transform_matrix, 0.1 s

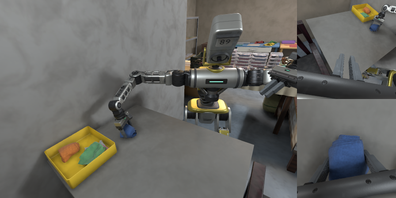R 288 -535 26, -8 22 -97, 99 -11 -11, 80. L 354 142 348, 29 -71 -64, -92 -38 0, 14. Base. Camera 982 -187 637, -86 -23 -45, -22 97 -8
right matrix: 0.135 0.988 -0.079 0.288 0.969 -0.115 0.217 -0.535 0.206 -0.106 -0.973 0.026; gripper: 0.080
left matrix: 0.246 -0.925 0.291 0.354 -0.590 -0.381 -0.712 0.142 0.769 0.003 -0.639 0.348; gripper: 0.014
base: 0.000 0.000 0.000

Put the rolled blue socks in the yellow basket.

right gripper: 0.077
